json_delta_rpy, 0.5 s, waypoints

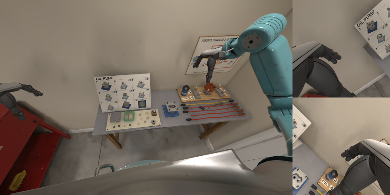R 441 -339 435, 0 0 -100, 100 0 0, 96, tips 15 -12 123, 21 106 124, 4 106 125. L 401 410 400, 0 0 -100, -100 0 0, 96, tips 15 12 123, 21 -106 124, 4 -106 125. Base. Head -10 51. Camera 98 -12 725, 62 -11 -78, -17 -99 0

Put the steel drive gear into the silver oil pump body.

{"right": {"position": {"x": -1.5, "y": -0.9, "z": 0.7}}, "left": {"position": {"x": -2.0, "y": -0.8, "z": 1.0}, "rotation": {"roll": 0.0, "pitch": -0.2, "yaw": 0.0}}, "base": {"forward": 47.2, "left": 16.4, "turn_left": -2.8}}
